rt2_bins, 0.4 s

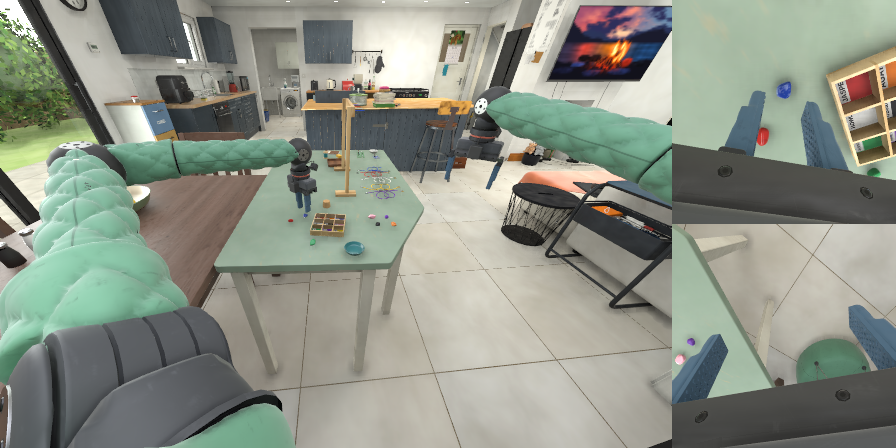R 908 160 190, 0 0 -100, 0 -100 0, 110. L 635 632 46, 0 0 -100, -7 -100 0, 34. Camera 130 63 468, 64 52 -56, 63 -78 0

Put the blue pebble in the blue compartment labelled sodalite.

0 128 128 128 128 128 128 0 130 128 116 128 128 148 175
